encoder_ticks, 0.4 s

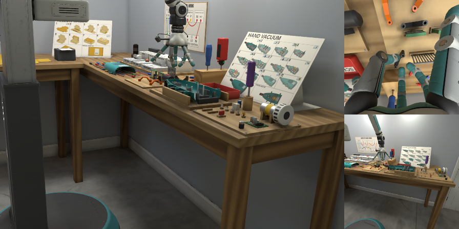R joints 0 50 97 0 33 -32, 610 -3 948, -1 0 -100, 86 51 0, 24, tips 0 -20 147, 112 -36 130, 12 16 147, -11 16 147, -112 -36 130. Torso joints 856. Base. Camera -225 -1512 1179, 46 84 -27, 88 -47 4
2054,2621,3147,2053,2427,1689,24,0,-20,147,112,-36,130,12,16,147,-11,16,147,-112,-36,130,856,0,0,2048

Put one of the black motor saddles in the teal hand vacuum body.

2047,2628,3136,2044,2431,1304,24,0,-20,147,114,-37,128,12,16,147,-11,16,147,-114,-37,128,856,0,0,2048
